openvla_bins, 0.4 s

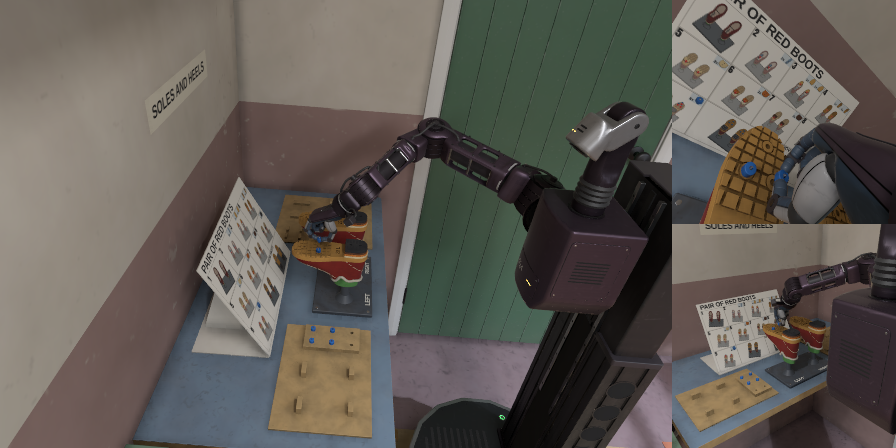R -45 44 1224, -9 82 57, -95 -25 20, 3, tips 14 28 90, 15 48 91, 6 37 53, -9 36 47, -18 35 42. Base. Camera 1676, 6 -83 -56

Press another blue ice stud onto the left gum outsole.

128 134 132 128 128 128 0 128 128 128 128 128 128 128 128 128 128 128 128 128 128 128 128 128 128
